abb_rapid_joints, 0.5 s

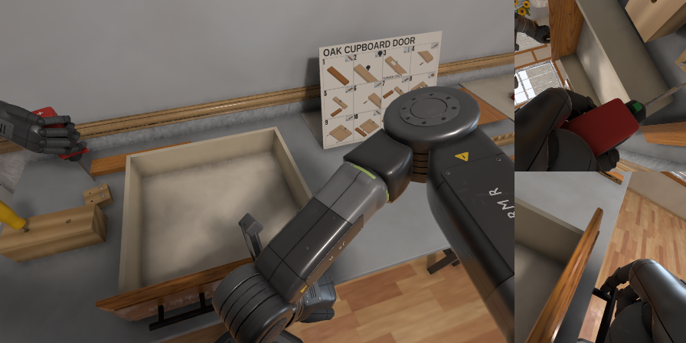R joints 92 -3 -114 132 -98 108 34, 232 -56 76, 19 9 -98, 29 -96 -3, 57, tips 15 -5 124, 15 90 125, 7 45 63, -11 43 56, -22 42 51. L joints 82 79 -81 71 -38 81 14, 477 461 203, 74 -37 -56, 57 78 25, 15, tips 21 -32 123, 24 -74 126, 5 -49 112, -10 -37 102, -21 -40 100. Torso joints 296. Base. Head 5 48. Camera 89 10 582, 64 6 -77, 9 -100 0
T_ROB_R: MoveAbsJ [91.6,-2.7,-114.3,131.8,-98.3,108.3,34.3], vmax, fine, tool0;
T_ROB_R: g_MoveTo 57.3;
T_ROB_R: Set_thumb [15.2,-4.9,123.9];
T_ROB_R: Set_index [14.7,90.0,125.5];
T_ROB_R: Set_middle [6.6,44.8,62.8];
T_ROB_R: Set_ring [-10.5,43.0,55.8];
T_ROB_R: Set_little [-21.9,41.7,51.0];
T_ROB_L: MoveAbsJ [81.6,79.3,-81.2,71.3,-38.1,80.7,14.3], vmax, fine, tool0;
T_ROB_L: g_MoveTo 14.7;
T_ROB_L: Set_thumb [21.0,-31.9,122.9];
T_ROB_L: Set_index [24.4,-74.1,125.8];
T_ROB_L: Set_middle [5.0,-49.1,111.7];
T_ROB_L: Set_ring [-10.4,-37.2,101.9];
T_ROB_L: Set_little [-21.5,-40.3,100.0];
Set_torso [295.7];
Set_base [0.0,0.0,0.0];
Set_head [5.0,48.0];

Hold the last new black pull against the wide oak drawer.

T_ROB_R: MoveAbsJ [90.1,-3.3,-115.4,132.4,-100.9,112.0,32.2], vmax, fine, tool0;
T_ROB_R: g_MoveTo 42.1;
T_ROB_R: Set_thumb [15.6,23.1,124.9];
T_ROB_R: Set_index [17.2,63.2,123.6];
T_ROB_R: Set_middle [6.7,44.8,62.7];
T_ROB_R: Set_ring [-10.7,43.4,55.6];
T_ROB_R: Set_little [-21.4,41.3,50.9];
T_ROB_L: MoveAbsJ [81.7,79.3,-81.2,71.3,-38.3,80.8,14.5], vmax, fine, tool0;
T_ROB_L: g_MoveTo 0.6;
T_ROB_L: Set_thumb [19.0,-55.5,114.2];
T_ROB_L: Set_index [23.4,-63.5,124.8];
T_ROB_L: Set_middle [5.1,-42.9,106.9];
T_ROB_L: Set_ring [-10.2,-31.6,94.6];
T_ROB_L: Set_little [-20.1,-39.2,99.2];
